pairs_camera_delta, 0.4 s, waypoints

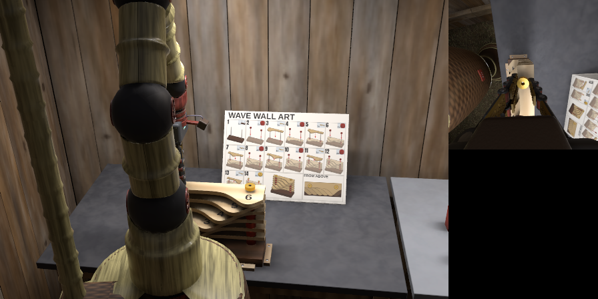R -127 72 1515, 4 88 46, 17 -46 87, 26. Camera 1015, -4 -88 -47

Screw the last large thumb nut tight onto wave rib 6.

position x=+0 y=+7 z=+4 rotation rx=+0.0 ry=+0.0 rz=+0.0 grip=-11
